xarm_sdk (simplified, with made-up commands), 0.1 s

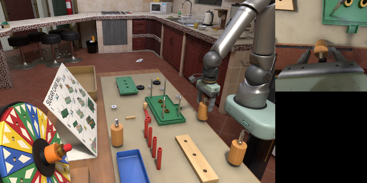R 347 52 103, -1 0 -100, 14 -99 0, 74. Base. Camera 848 803 592, -20 -87 -45, -98 22 1
arm.set_servo_cartesian([347.4, 51.8, 103.1, 180.0, 0.3, 8.2])
arm.set_gripper_position(575)
base.move(0.0, 0.0, 0.0)

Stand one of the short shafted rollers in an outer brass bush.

arm.set_servo_cartesian([347.3, 51.7, 92.5, 179.7, 0.0, 8.2])
arm.set_gripper_position(436)
